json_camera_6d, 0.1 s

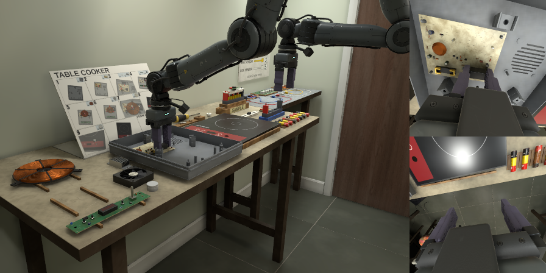R 301 -190 1250, -2 95 30, 61 -23 76, 94. L -142 25 1107, -1 95 31, 61 -24 76, 34. Base. Camera 1195, 2 -95 -30
{"right": {"position": [0.301, -0.190, 1.250], "rotation": [-0.795, -0.196, 0.574, 0.606, -0.233, 0.761], "gripper": 0.094}, "left": {"position": [-0.142, 0.025, 1.107], "rotation": [-0.794, -0.193, 0.576, 0.607, -0.241, 0.757], "gripper": 0.034}, "base": [0.000, 0.000, 0.000]}

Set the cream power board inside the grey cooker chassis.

{"right": {"position": [0.302, -0.190, 1.250], "rotation": [-0.796, -0.195, 0.574, 0.606, -0.232, 0.761], "gripper": 0.094}, "left": {"position": [-0.142, 0.027, 1.107], "rotation": [-0.794, -0.192, 0.576, 0.607, -0.241, 0.757], "gripper": 0.046}, "base": [0.000, 0.000, 0.000]}
